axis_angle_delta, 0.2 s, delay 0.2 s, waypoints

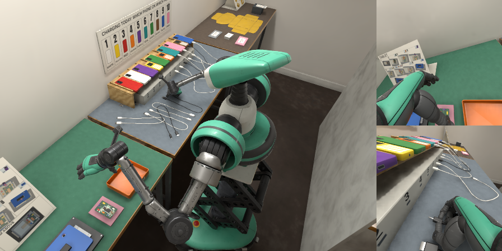R 564 -344 -5, 43 -4 -90, -11 -99 -1, 1, tips 18 34 105, 19 57 107, 6 44 72, -10 40 64, -22 39 58. L 435 429 203, 7 -16 -98, -91 -42 0, 96, tips 15 12 123, 21 -106 124, 4 -106 125, -13 -107 122, -28 -104 102. Base. Camera -66 763 1014, 27 -64 -72, -89 -45 6

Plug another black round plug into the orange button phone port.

right position: 0.2 -0.6 2.7; rotation: 0.47 0.85 0.25 0.2; gripper: 0.0; thumb: 0.2 1.7 -0.9; index: 0.3 -1.6 -0.9; middle: 0.0 0.0 -0.4; ring: 0.0 0.0 -0.5; little: 0.2 0.0 -0.3
left position: 0.1 0.0 0.0
base: 0.0 0.0 0.0
